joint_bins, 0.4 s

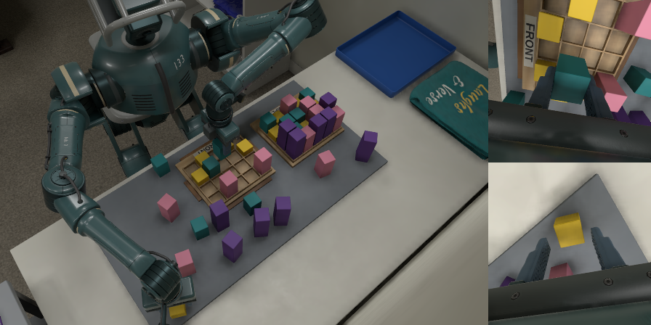R joints 101 23 -110 46 -72 86 -140, 625 -242 70, 0 0 -100, -33 -95 0, 57. L joints 129 28 -110 122 -60 73 0, 323 69 133, 0 0 -100, 99 11 0, 37. Torso joints 247. Base. Camera 900 -227 1075, -45 29 -85, 53 85 1

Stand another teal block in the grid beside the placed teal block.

123 129 127 130 127 122 129 132 115 123 109 139 102 103 140 0 129 128 128 128
